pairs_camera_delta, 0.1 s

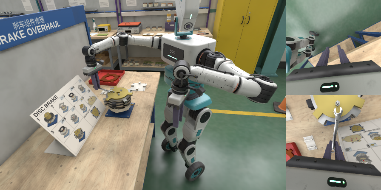R -319 -53 1146, 6 84 54, -52 48 -70, 12. L 160 123 755, 6 84 54, -52 49 -70, 36. Base. Camera 707, -6 -84 -54

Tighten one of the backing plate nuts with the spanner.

R: position x=+5 y=+0 z=+2 rotation rx=+0.1 ry=+1.4 rz=+0.9 grip=-12 | L: position x=+0 y=+0 z=+0
